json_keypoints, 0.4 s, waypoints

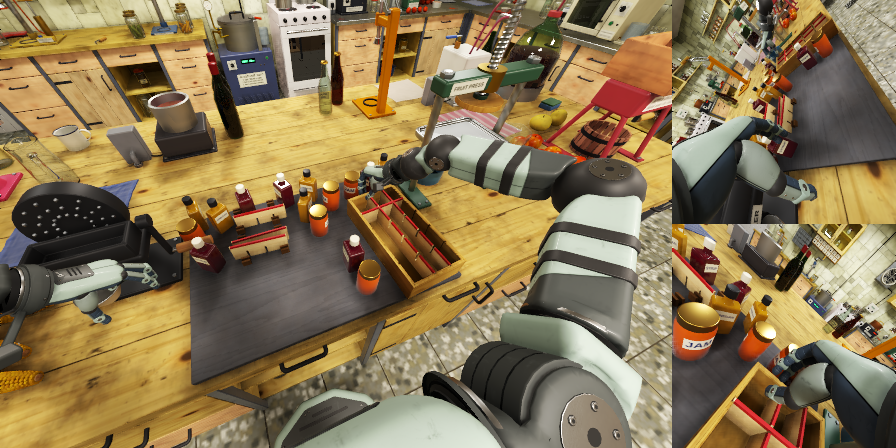R 589 -301 135, 6 20 -98, 99 9 9, 14, tips 13 26 105, 20 52 105, 5 53 105, -8 34 56. L 424 247 207, 0 0 -100, -54 84 0, 70, tips 12 2 105, 20 -80 105, 6 -81 105, -8 -34 55. Base. Head -21 50. Camera 126 -29 630, 60 -23 -77, -36 -93 0
{"right": {"points": [581.4, -325.8, 252.7, 572.4, -303.0, 134.0, 605.9, -299.8, 136.9], "thumb": [12.8, 26.1, 104.8], "index": [20.0, 52.0, 105.0], "middle": [5.0, 52.9, 105.4], "ring": [-8.1, 34.0, 55.9]}, "left": {"points": [424.0, 247.4, 327.1, 400.2, 284.9, 206.8, 448.7, 209.2, 207.3], "thumb": [12.3, 2.2, 104.5], "index": [20.3, -80.2, 105.3], "middle": [5.6, -80.6, 105.0], "ring": [-8.3, -34.0, 55.1]}, "base": [0.0, 0.0, 0.000], "head": [-0.370, 0.871]}

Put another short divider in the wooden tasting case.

{"right": {"points": [627.0, -176.2, 281.8, 620.6, -163.6, 161.5, 654.2, -162.3, 164.6], "thumb": [12.8, 25.6, 104.9], "index": [20.0, 52.8, 105.0], "middle": [5.0, 53.0, 105.4], "ring": [-8.1, 34.0, 56.1]}, "left": {"points": [423.8, 248.6, 326.9, 400.0, 285.9, 206.6, 448.6, 210.1, 207.2], "thumb": [12.4, 2.1, 104.5], "index": [20.2, -80.4, 105.2], "middle": [5.5, -81.3, 105.0], "ring": [-8.3, -33.9, 54.3]}, "base": [0.0, -0.1, 0.000], "head": [-0.367, 0.871]}
